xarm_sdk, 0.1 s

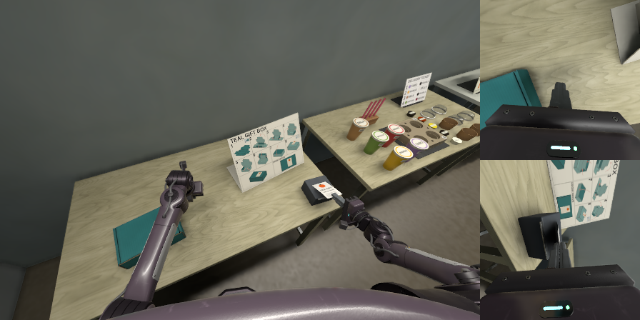R 482 -475 125, 91 17 -37, 36 7 93, 0. L 542 145 150, 26 0 -97, 0 -100 0, 0. Base. Camera 133 -12 861, 63 -7 -77, -11 -99 0
right.set_servo_cartesian([481.7, -475.4, 124.8, 111.5, -0.1, 100.7])
right.set_gripper_position(0)
left.set_servo_cartesian([542.1, 145.1, 150.0, 179.8, -15.0, 0.2])
left.set_gripper_position(0)
base.move(0.0, 0.0, 0.0)

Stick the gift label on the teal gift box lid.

right.set_servo_cartesian([471.1, -470.6, 170.3, 110.0, -0.2, 102.7])
left.set_servo_cartesian([540.9, 145.0, 150.6, 179.8, -15.0, 0.2])
